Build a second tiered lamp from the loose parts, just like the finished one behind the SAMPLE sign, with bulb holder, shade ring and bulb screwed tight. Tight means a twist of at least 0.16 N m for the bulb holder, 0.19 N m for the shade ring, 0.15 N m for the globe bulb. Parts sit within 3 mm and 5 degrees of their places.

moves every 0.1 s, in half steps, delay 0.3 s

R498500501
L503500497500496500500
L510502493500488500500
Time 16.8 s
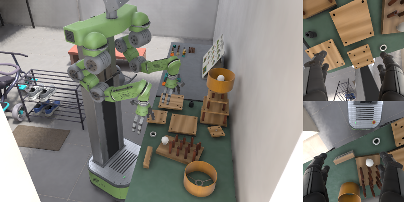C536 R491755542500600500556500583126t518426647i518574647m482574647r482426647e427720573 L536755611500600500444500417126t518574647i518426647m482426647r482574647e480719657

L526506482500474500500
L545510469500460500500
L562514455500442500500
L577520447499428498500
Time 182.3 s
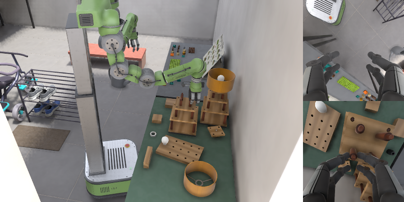C536 R570747588500600500493500600015t518485647i518515646m482515647r482485646e495702583 L465741769500600500448500585069t518543647i518457647m482457646r482543647e441704701

hold
Rt500497500i500502499m500506500r500495500
Rt500490499i500509499m500511500r500489500
Rt500482499i500517499m500516500r500484500
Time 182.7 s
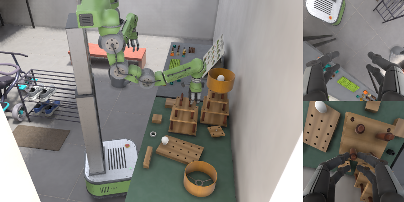C536 R570747588500600500493500600015t518484647i518515646m482515647r482485646e495702583 L465741769500600500448500585069t518543647i518457647m482457646r482543647e441704701

Rt500480499i500521500m500518500r500482500
Rt500482500i500520501m500518500r500482500
Rt500484500i500519501m500518500r500482500
Rt500484501i500518501m500518500r500482500
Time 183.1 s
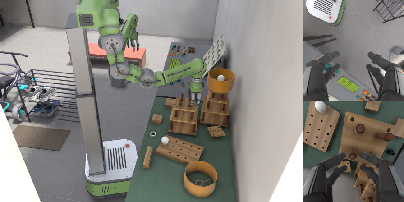C536 R570747588500600500493500600047t518467646i518530646m482530647r482470647e495702583 L465741769500600500448500585069t518543647i518457647m482457646r482543647e441704701

Rt500483500i500518500m500519500r500481500
hold
hold
hold
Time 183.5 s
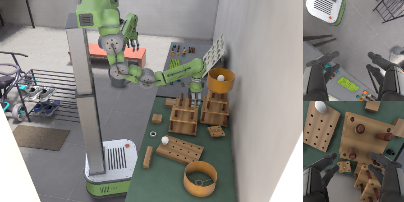C536 R570747588500600500493500600091t518446647i518553647m482553647r482447647e495702583 L465741769500600500448500585069t518543647i518457647m482457646r482543647e441704701

hold
Ri500501500
hold
hold
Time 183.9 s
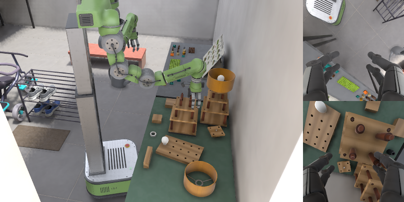C536 R570747588500600500493500600104t518440646i518559647m482560647r482440647e495702583 L465741769500600500448500585069t518543647i518457647m482457646r482543647e441704701

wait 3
R499498498
R499494498
R498490499
R498488499
R498484499
R498480499
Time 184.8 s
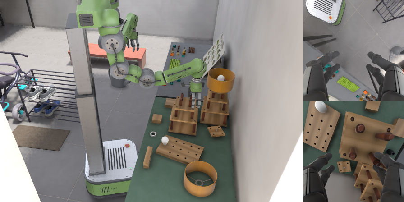C536 R570746588500600500494500600104t518440646i518560647m482560647r482440647e495702583 L465741769500600500448500585069t518543647i518457647m482457646r482543647e441704701

R498478499
R499478498
R499480498
R499480498
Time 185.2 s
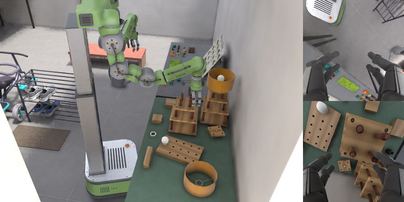C536 R570743588500600500494500600104t518440646i518560647m482560647r482440647e495700583 L465741769500600500448500585069t518543647i518457647m482457646r482543647e441704701

R498480499
R498478499
R498478499
R498480499
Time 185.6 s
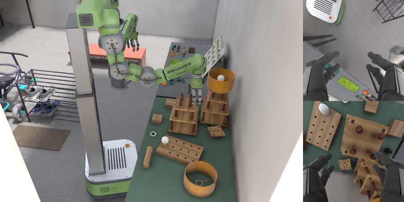C536 R570738588500600500493500600104t518440646i518560647m482560647r482440647e496698583 L465741769500600500448500585069t518543647i518457647m482457646r482543647e441704701

R498482499
R499482498
R499484498
R497488497
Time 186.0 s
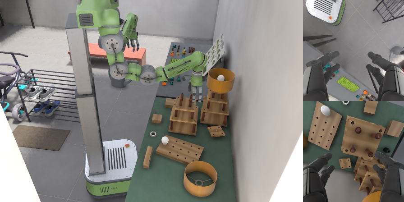C536 R570735588500600500494500600104t518440646i518560647m482560647r482440647e496696583 L465741769500600500448500585069t518543647i518457647m482457646r482543647e441704701

R497492497
hold
hold
hold
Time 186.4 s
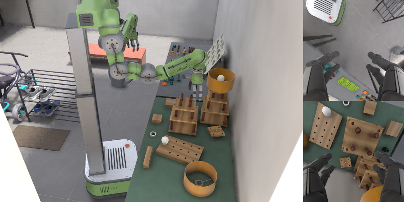C536 R570732588500600500494500600104t518440646i518560647m482560647r482440647e497694583 L465741769500600500448500585069t518543647i518457647m482457646r482543647e441704701

hold
hold
R498500499
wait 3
B501498500
B506490500
B512478500
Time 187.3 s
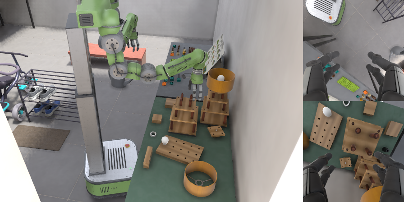C536 R570732588500600500494500600104t518440646i518560647m482560647r482440647e497694583 L465741769500600500448500585069t518543647i518457647m482457646r482543647e441704701

B519466500
R506506486 B525456500
B529449500
B532444500
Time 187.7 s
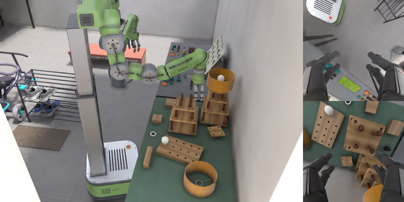C536 R576731580500600499493501600104t518440646i518560647m482560647r482440647e503694576 L471741761500600499448501585069t518543647i518457647m482457646r482543647e447704693

B532443500
B531445500
B528451500
B524459500
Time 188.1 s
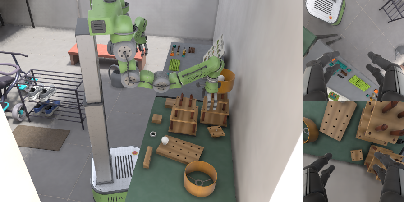C536 R592732560500600500494500600104t518440646i518560647m482560647r482440647e519694556 L487741742500600500448500585069t518543647i518457647m482457646r482543647e463704674

B518468500
B511479500
hold
hold
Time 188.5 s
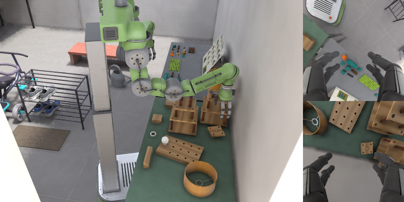C536 R605732544500600500493500600104t518440646i518560647m482560647r482440647e531694540 L500741726500600500448500585069t518543647i518457647m482457646r482543647e476704658

hold
hold
hold
hold
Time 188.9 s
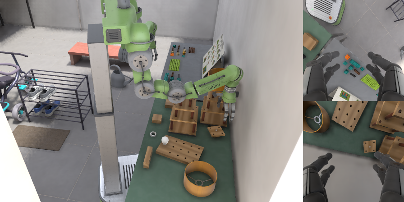C536 R606732543500600500493500600104t518440646i518560647m482560647r482440647e533694538 L501741725500600500448500585069t518543647i518457647m482457646r482543647e478704656

hold
hold
hold
hold
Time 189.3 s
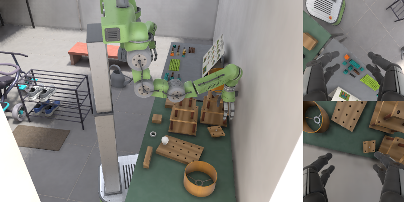C536 R606732543500600500494500600104t518440646i518560647m482560647r482440647e533694538 L502741724500600500448500585069t518543647i518457647m482457646r482543647e478704656

R496500501
R499508504
R501520510
R504540520500498500500e498516509
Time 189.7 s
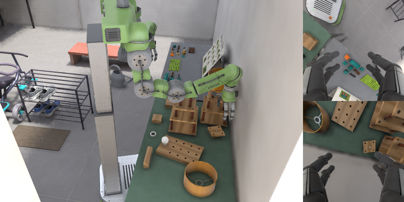C536 R606732543500600500494500600104t518440646i518560647m482560647r482440647e533694538 L501741725500600500448500585069t518543647i518457647m482457646r482543647e478704656

R505562532500496500500e496522514
R505582546
R504598557501496498500
R505608561501494498500
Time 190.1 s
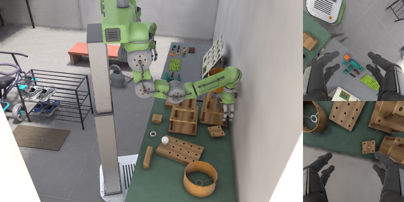C536 R607742548499600499492500600104t518440646i518560647m482560647r482440647e533697540 L501741725500600500448500585069t518543647i518457647m482457646r482543647e478704656

R507610562501494498500
R507610562501494498500
R506606559501494498500
R504592551501496498500
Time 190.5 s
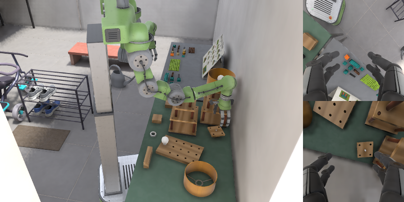C536 R608762560499600499488501599104t518440646i518560647m482560647r482440647e534705545 L501741725500600500448500585069t518543647i518457647m482457646r482543647e478704656

R504574543
R502550529501498498500
R501530516
R500512506
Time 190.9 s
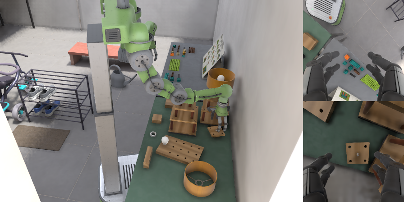C536 R610781571499600499486501599104t518440646i518560647m482560647r482440647e537705550 L501741725500600500448500585069t518543647i518457647m482457646r482543647e478704656

R498504501
hold
hold
hold
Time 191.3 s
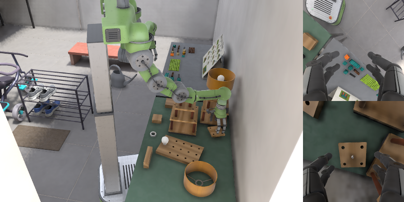C536 R610785573499600499485500599104t518440646i518560647m482560647r482440647e539705551 L501741725500600500448500585069t518543647i518457647m482457646r482543647e478704656

hold
hold
R499498496
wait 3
R499512498
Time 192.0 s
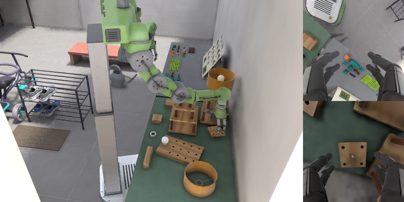C536 R610785573500600500485500599104t518440646i518560647m482560647r482440647e538705551 L501741725500600500448500585069t518543647i518457647m482457646r482543647e478704656

R501526496
R501540496
R501546498
R499538498
R498524499501498498500
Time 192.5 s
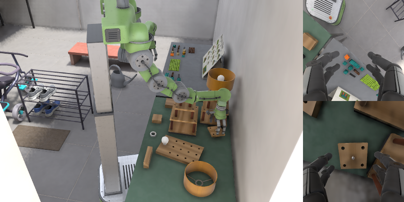C536 R611789573499600500485500599104t518440646i518560647m482560647r482440647e541704552 L501741725500600500448500585069t518543647i518457647m482457646r482543647e478704656

R498512499
hold
hold
hold
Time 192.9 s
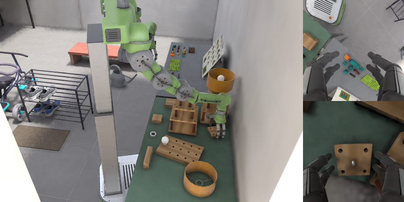C536 R611797573500600500484500599104t518440646i518560647m482560647r482440647e543702552 L501741725500600500448500585069t518543647i518457647m482457646r482543647e478704656

Rt500503501i500498500m500499500r500502500
Rt500506501i500495500m500496500r500504500
Rt500505500r500504500
Ri500495500m500496500r500505500
